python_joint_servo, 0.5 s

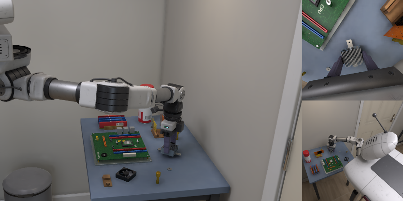R joints 54 94 -104 89 -86 77 -95, 792 -106 33, 0 0 -100, 78 62 0, 57. Torso joints 620. Base. Camera 99 -1207 725, 44 82 -36, 89 -46 6
arm.servo_j([0.940, 1.642, -1.807, 1.545, -1.496, 1.338, -1.656])
arm.gripper.move(0.057)
torso.move(0.620)
base.move(0.000, 0.000, 0.000)

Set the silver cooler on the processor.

arm.servo_j([1.028, 1.733, -1.730, 1.872, -1.465, 1.376, -1.768])
arm.gripper.move(0.054)
